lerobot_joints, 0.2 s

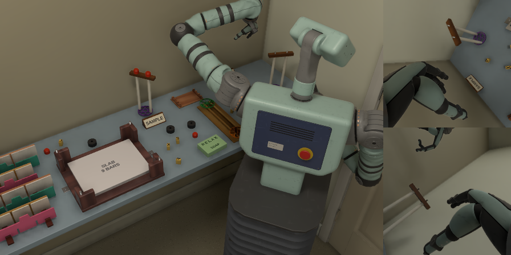R joints 21 14 -43 119 -38 -37 61, 473 33 169, 85 35 -39, 30 28 91, 81, tips 13 -10 103, 18 89 104, 3 90 105. L joints 91 84 -56 115 117 -114 50, 476 320 317, -1 53 -85, -88 40 26, 51, tips 13 0 105, 15 -81 106, 4 -47 91. Torso joints 252. Base. Camera -1103 -78 1221, 70 28 -66, 37 -93 0
{"right_j1.pos": 20.9, "right_j2.pos": 14.5, "right_j3.pos": -42.7, "right_j4.pos": 119.4, "right_j5.pos": -38.1, "right_j6.pos": -36.5, "right_j7.pos": 60.5, "right_grip.pos": 100, "right_thumb_x.pos": 12.6, "right_thumb_y.pos": -10.4, "right_thumb_z.pos": 103.3, "right_index_x.pos": 17.8, "right_index_y.pos": 89.0, "right_index_z.pos": 104.3, "right_middle_x.pos": 3.4, "right_middle_y.pos": 89.7, "right_middle_z.pos": 105.3, "left_j1.pos": 90.8, "left_j2.pos": 84.1, "left_j3.pos": -56.0, "left_j4.pos": 114.7, "left_j5.pos": 116.5, "left_j6.pos": -113.6, "left_j7.pos": 50.3, "left_grip.pos": 64, "left_thumb_x.pos": 12.6, "left_thumb_y.pos": 0.2, "left_thumb_z.pos": 105.3, "left_index_x.pos": 15.5, "left_index_y.pos": -80.7, "left_index_z.pos": 106.5, "left_middle_x.pos": 3.5, "left_middle_y.pos": -46.7, "left_middle_z.pos": 91.1, "t1.pos": 251.7, "forward.pos": 0.0, "left.pos": 0.0, "turn_left.pos": 0.0}

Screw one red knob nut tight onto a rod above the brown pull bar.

{"right_j1.pos": 20.9, "right_j2.pos": 14.5, "right_j3.pos": -42.7, "right_j4.pos": 119.4, "right_j5.pos": -38.1, "right_j6.pos": -36.5, "right_j7.pos": 60.5, "right_grip.pos": 100, "right_thumb_x.pos": 12.6, "right_thumb_y.pos": -10.3, "right_thumb_z.pos": 103.3, "right_index_x.pos": 17.8, "right_index_y.pos": 89.0, "right_index_z.pos": 104.3, "right_middle_x.pos": 3.4, "right_middle_y.pos": 89.6, "right_middle_z.pos": 105.3, "left_j1.pos": 90.8, "left_j2.pos": 84.1, "left_j3.pos": -56.0, "left_j4.pos": 114.7, "left_j5.pos": 116.5, "left_j6.pos": -113.6, "left_j7.pos": 50.3, "left_grip.pos": 100, "left_thumb_x.pos": 12.6, "left_thumb_y.pos": 10.3, "left_thumb_z.pos": 103.2, "left_index_x.pos": 19.6, "left_index_y.pos": -89.2, "left_index_z.pos": 104.7, "left_middle_x.pos": 4.3, "left_middle_y.pos": -87.9, "left_middle_z.pos": 105.2, "t1.pos": 251.7, "forward.pos": -0.1, "left.pos": 0.1, "turn_left.pos": 0.0}
